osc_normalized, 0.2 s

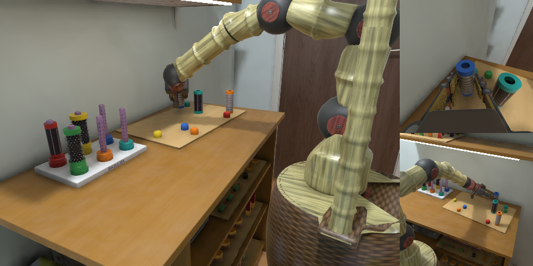R 747 -179 81, 54 -69 -48, -79 -62 0, 38. Camera -101 790 390, 57 -74 -36, -80 -60 -1

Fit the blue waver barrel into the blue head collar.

[-0.022, 0.071, 0.049, 0.012, 0.004, 0.044, 0.61]
